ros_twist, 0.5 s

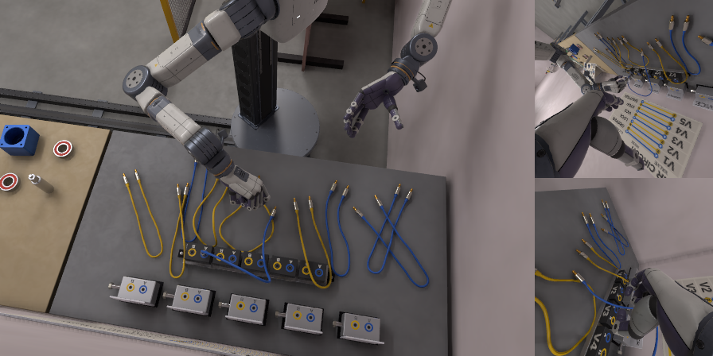R 402 -564 150, 32 -37 -87, 84 54 8, 14, tips 17 26 106, 17 67 108, 7 43 74, -10 41 66, -21 39 60. L 540 -250 330, 55 -84 2, 71 48 52, 96, tips 15 12 123, 21 -106 124, 4 -106 125, -13 -107 122, -28 -104 102. Base. Camera 680 -779 1184, -27 28 -92, 74 67 -1

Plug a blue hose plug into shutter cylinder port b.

right_twist: {linear: {x: 0.044, y: 0.065, z: -0.089}, angular: {x: 0.57, y: 0.38, z: -0.16}}
right_gripper: {position: 0.011}
right_thumb: {thumb_x: 0.003, thumb_y: 0.016, thumb_z: 0.000}
right_index: {index_x: 0.000, index_y: -0.001, index_z: -0.001}
right_middle: {middle_x: -0.002, middle_y: -0.001, middle_z: 0.003}
right_ring: {ring_x: 0.000, ring_y: -0.002, ring_z: 0.000}
right_little: {little_x: -0.001, little_y: 0.000, little_z: 0.003}
left_twist: {linear: {x: 0.000, y: 0.000, z: 0.000}, angular: {x: 0.00, y: 0.00, z: 0.00}}
left_gripper: {position: 0.096}
left_thumb: {thumb_x: 0.000, thumb_y: 0.000, thumb_z: 0.000}
left_index: {index_x: 0.000, index_y: 0.000, index_z: 0.000}
left_middle: {middle_x: 0.000, middle_y: 0.000, middle_z: 0.000}
left_ring: {ring_x: 0.000, ring_y: 0.000, ring_z: 0.000}
left_little: {little_x: 0.000, little_y: 0.000, little_z: 0.000}
cmd_vel: {linear: {x: 0.000, y: 0.000}, angular: {z: 0.000}}
